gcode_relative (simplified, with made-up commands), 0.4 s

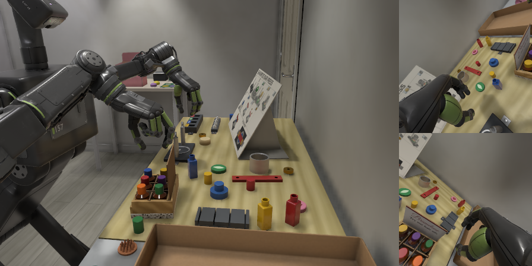R 415 -103 1045, 12 4 -99, 96 23 13, 40, tips 15 19 124, 24 74 126, 6 74 125, -10 40 65, -21 39 59. L 379 270 1024, 0 1 -100, -97 24 0, 32, tips 15 -23 125, 24 -70 126, 6 -70 125, -10 -41 66, -21 -39 60. Base. Camera 711 -730 1306, -26 91 -33, 96 27 -3

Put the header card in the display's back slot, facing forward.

M2
